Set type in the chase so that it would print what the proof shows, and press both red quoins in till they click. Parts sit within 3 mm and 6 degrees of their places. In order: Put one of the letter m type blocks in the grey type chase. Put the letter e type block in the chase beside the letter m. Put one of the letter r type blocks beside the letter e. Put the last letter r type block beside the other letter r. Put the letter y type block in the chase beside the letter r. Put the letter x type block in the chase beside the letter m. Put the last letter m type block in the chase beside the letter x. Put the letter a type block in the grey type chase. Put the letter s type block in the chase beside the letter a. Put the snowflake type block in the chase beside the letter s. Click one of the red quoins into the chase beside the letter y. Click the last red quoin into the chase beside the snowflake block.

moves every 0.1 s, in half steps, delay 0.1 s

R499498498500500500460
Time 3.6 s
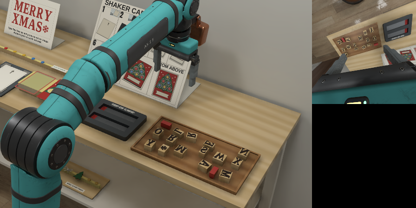C537 R522712560500600500419500559110

R504504495500500500460
R510514490500498500460
R529538479500496500460
R547566466500492500500
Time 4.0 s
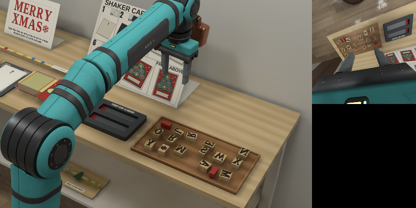C537 R522713559500600500419500559049

R568596451500488500500
R585620440500486500500
R596636432500484500500
R602644429500484500500
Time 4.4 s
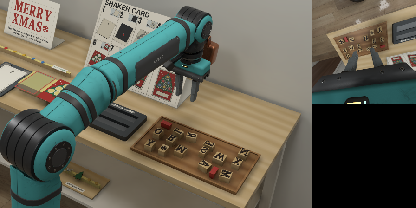C537 R532727553500600500416500554038

R604646428502482499500
R603646427501482497500
R601644427501482497500
R598642429499484498500
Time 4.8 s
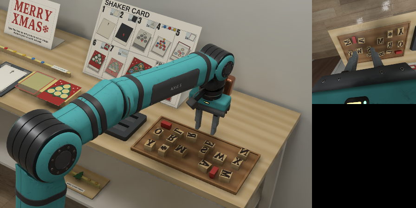C537 R550752541499600500411499545038

R586628439499486498500
R571608448499488498500
R548578465
R527546477
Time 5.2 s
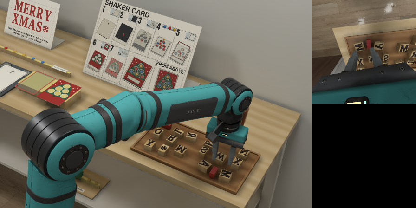C537 R562770533500600500408500539038

R513524490
hold
hold
hold
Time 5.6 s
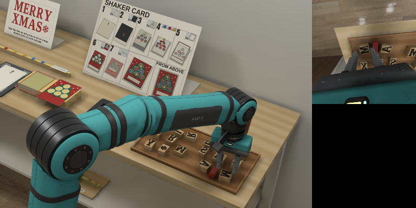C537 R564773531500600500408500538038

R497498499
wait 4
R497496499
hold
R497494499
hold
R497496499
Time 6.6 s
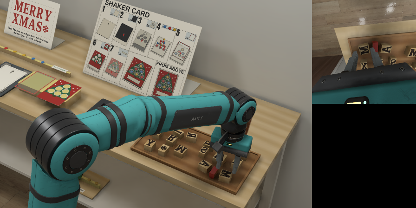C537 R564773531500600500408500538038

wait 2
R498514501500498500472
R499526503
R500532504
R499528503
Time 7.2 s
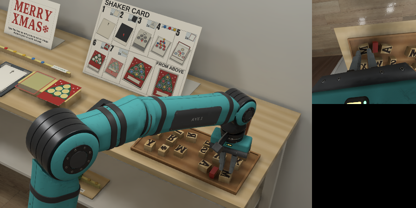C537 R564775531500600500407500538010

R500516500
R503508497
R507500495
R509498496
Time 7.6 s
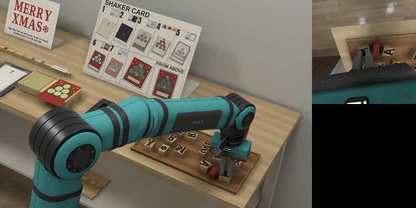C537 R564778532500600500407500538010

R507496497
R504490499500500500530
R499486498
R497482499
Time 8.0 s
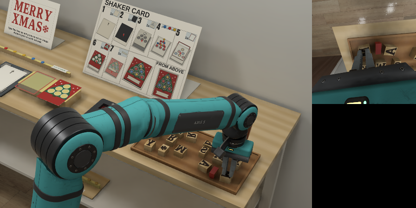C537 R565778531500600500407500538031

hold
hold
hold
hold
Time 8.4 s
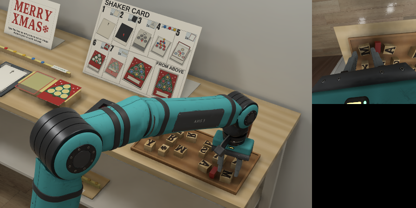C537 R565776531500600500407500538040

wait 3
R496500500500498500503
R494504500
R494512500500498500496
R494520500
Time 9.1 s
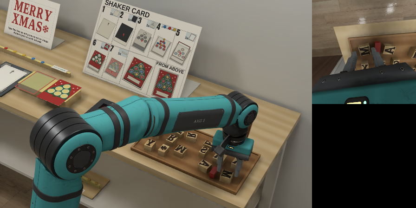C537 R565777531500600500407500537042

R496520500
R498518501
hold
hold
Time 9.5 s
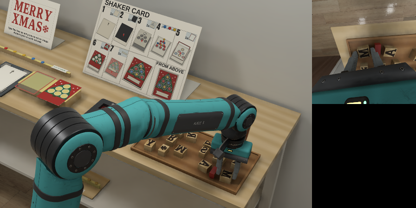C537 R565780532500600500407500537039

R497500499
R497498499500500500485
hold
hold
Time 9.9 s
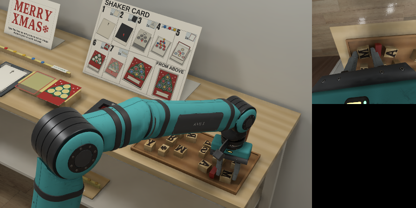C537 R565780532500600500407500537033

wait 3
R497486499
R496472500
R494450502
R490436506502496499500
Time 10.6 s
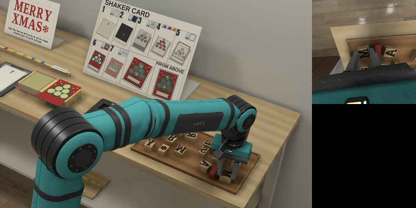C537 R565779532500600500407500537033

R473436524502486499500
R450444543499474498500
R418462573499456498500
R391478597499442496500
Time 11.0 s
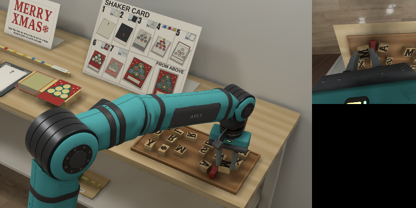C537 R562771534500600500405500532033

R372490614499432496500
R361494624501426496500
R356496629502422496500
R354498632502422498500
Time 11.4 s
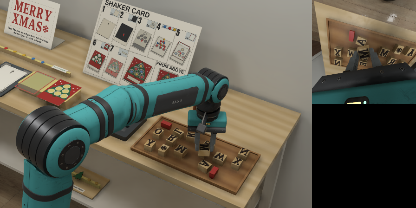C537 R542768552503600500400503495033

R352498632502422498500
R352498633502422498500
R351500634503420497500
R352500632503420497500
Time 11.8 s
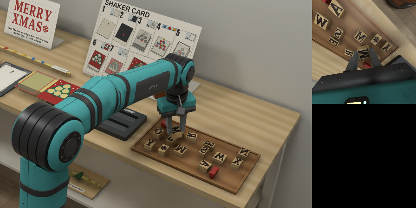C537 R521768572505600501410505456033

R355508630505422498500
R363516621506426499500
R384526603504438501500
R409530581503452500500
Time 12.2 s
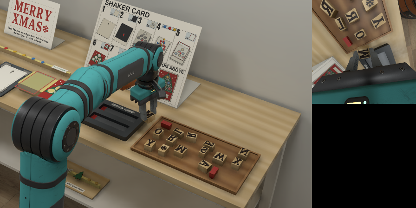C537 R500770591505600505435507425033

R440524553503468500500
R466518529
hold
hold
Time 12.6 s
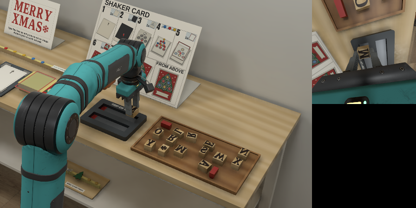C537 R490773600504600507449508414033

hold
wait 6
R502496496
hold
hold
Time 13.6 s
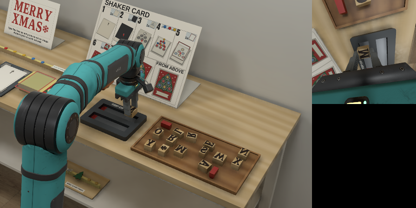C537 R490774600504600507449508414033

hold
hold
R503508498
R505520497
R505524497
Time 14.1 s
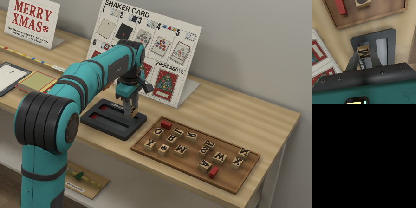C537 R490775600504600507449508414033

R504522495
R501514495
R500510493498498501500
R501508495495498503500
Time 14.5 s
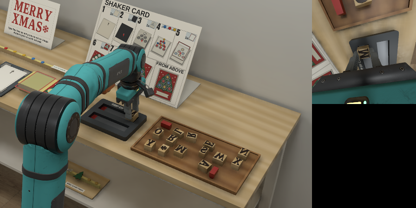C537 R491778600504600507449508414033

R502510496490500506500
R503512498488500507500
R503514498490500506500
R505510497493500504500
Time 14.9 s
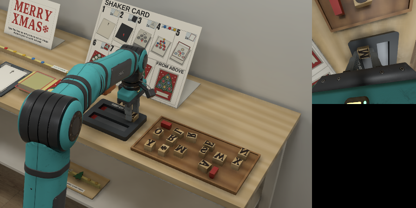C537 R491780600501600502450502414033

R504506495
hold
hold
hold
R502500496499500498514
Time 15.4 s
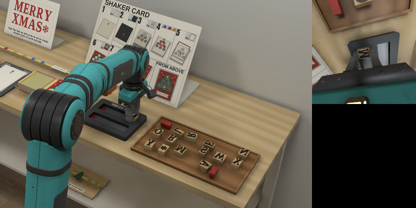C537 R491781600500600500450500414033

R502500496499500498512
hold
R499498498500500500500
R499492498
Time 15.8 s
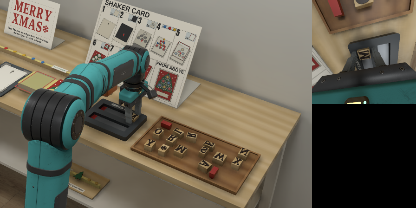C537 R492781599500600500450500414045

R501482497
R504464495500502500500
R511448491500508500500
R529442483500522500500
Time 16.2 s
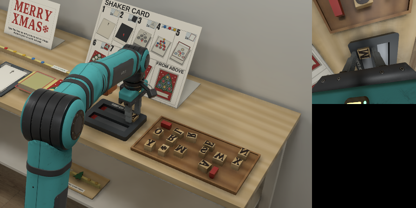C537 R492779599500600500449500414045

R556444469500540500500
R588458452500562500500
R620472435500584500500
R644484423500602500500
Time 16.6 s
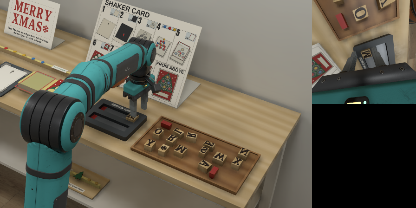C537 R500771595500600500432500426045

R656492414500612500500
R660496411501616498500
R663498410501618498500
R662502412501616498500
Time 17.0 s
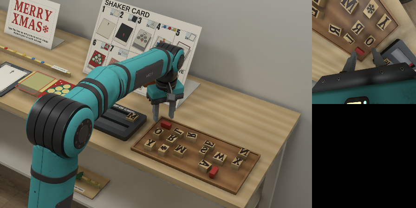C537 R523770583499600500403499475045

R658510413500612498500
R640516422500600498500
R615522436498582498500
R583520454499560498500
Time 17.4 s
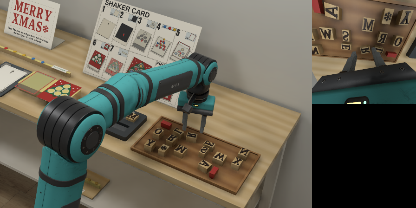C537 R544771572499600501403499525045

R549516473499536498500
hold
R508504493499508498500
R502500496
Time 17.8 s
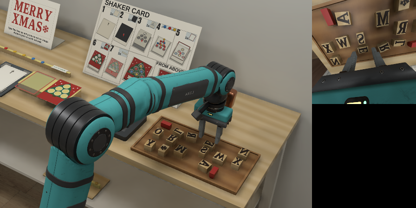C537 R554774566500600501413499550045

hold
R499498498500500500500
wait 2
R500506500500498500500
R498514501
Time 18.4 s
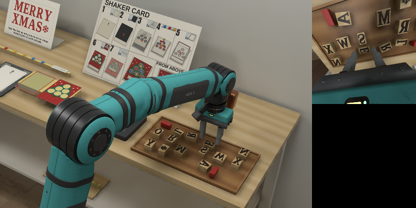C537 R554775566500600500414500551045

R498524501
R498526501
R499524498
R499518498
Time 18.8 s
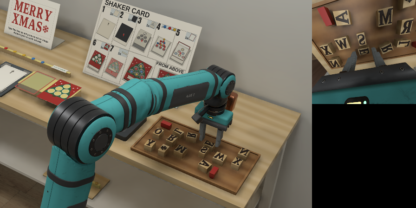C537 R554778566500600500413500550045

hold
hold
hold
R499498498500500500479
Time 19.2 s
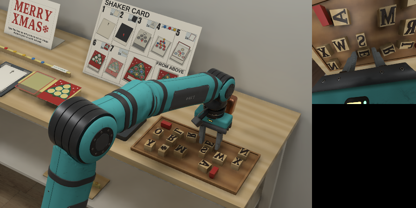C537 R554780566500600500413500550045

hold
hold
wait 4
R497498499
R496498500
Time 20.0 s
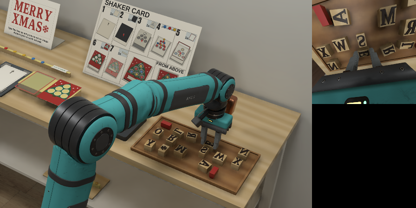C537 R555780566500600500413500550033

hold
hold
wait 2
R500486500
R498472501
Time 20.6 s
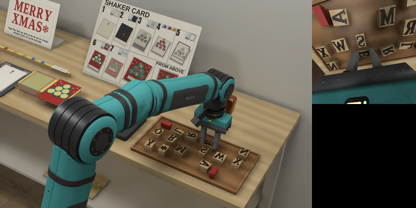C537 R554780566500600500413500550033

R496450500500498500500
R489436504500494500500
R470434512499480498500
R446444526499466498500
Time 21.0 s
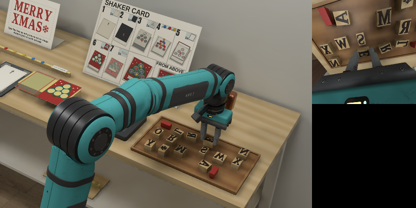C537 R554774567500600500413500549033

R413462545499444498500
R383478561498426496500
R361488572500412496500
R350494578501404496500
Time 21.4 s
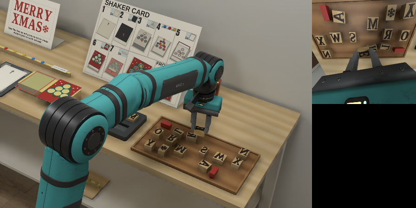C537 R544768572501600499404501528033

R343496580501400496500
R341498582502398496500
R339498583502398496500
R341500584503398497500
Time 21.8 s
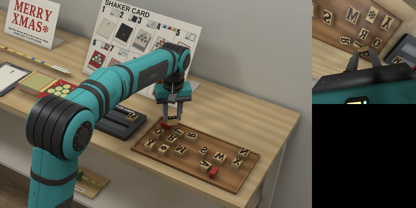C537 R518768586505600501404505471033

R345508580503402497500
R352516577503406499500
R374526564503420500500
R401528550503438500500
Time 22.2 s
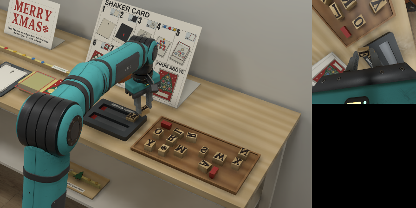C537 R495769598505600504431507428033

R435524532503460500500
R463516517503478500500
hold
hold
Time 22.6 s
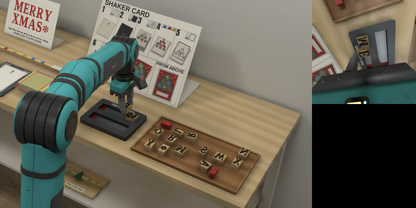C537 R485773603505600507449508415033

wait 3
R501498497
hold
R502498496
hold
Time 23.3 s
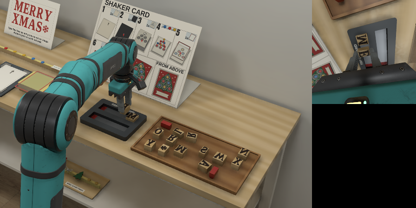C537 R484774604504600507449508414033

hold
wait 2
R501508497
R501520497
R501524497
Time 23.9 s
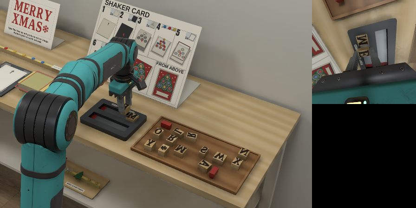C537 R485774603504600507449508414033

R501520497
R500514496
R500510493498498501500
R500508493493498504500
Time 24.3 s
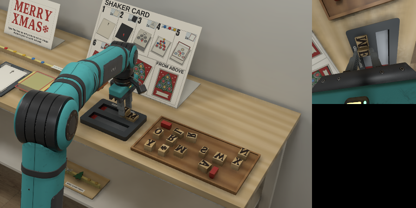C537 R485778603504600507449508414033

R502510496490500506500
R503512498488500507500
R505514497490500506500
R505510497
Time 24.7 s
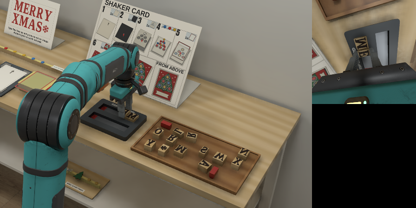C537 R485780603502600502450503414033

R505506497
hold
hold
R502502496500500500514
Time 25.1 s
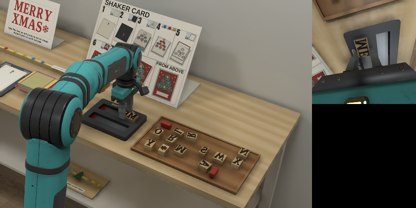C537 R485781603500600500450500414033

R502502496500500500505
hold
hold
R501490497
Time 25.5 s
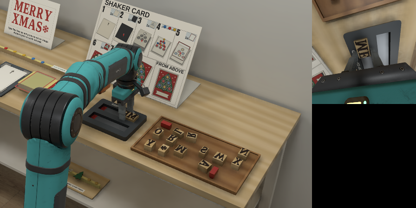C537 R486782603500600500450500414038

R501480497
R505464497500502500500
R512450493500508500500
R532444484500522500500
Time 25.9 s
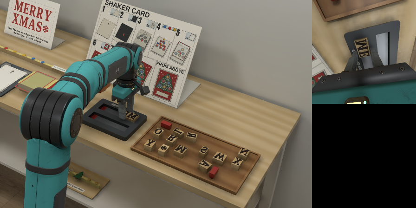C537 R486780603500600500450500414038

R560446469500540500500
R597458451500564500500
R631474435500586500500
R656486422500604500500
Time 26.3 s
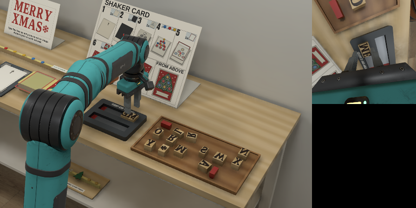C537 R493772600500600500436500423038

R671494414500614500500
R673500411501616498500
R671508413499614497500
R653516421499602497500
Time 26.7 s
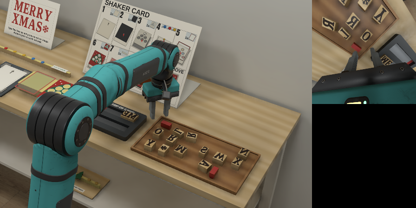C537 R520771587499600500403499475038

R627522435498586498500
R590520453500562498500
R554514472500538498500
R528508485
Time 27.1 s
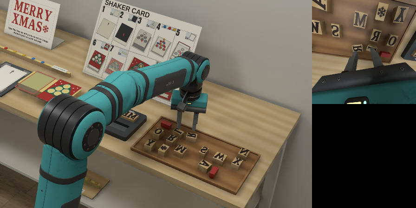C537 R539774577499600500402499519038

hold
hold
hold
hold
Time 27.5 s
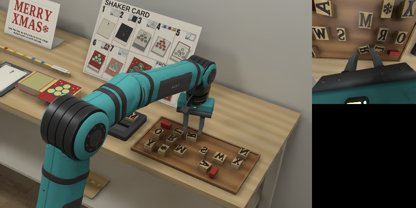C537 R541775576500600500403500524038

hold
hold
hold
R498498499
R496496499
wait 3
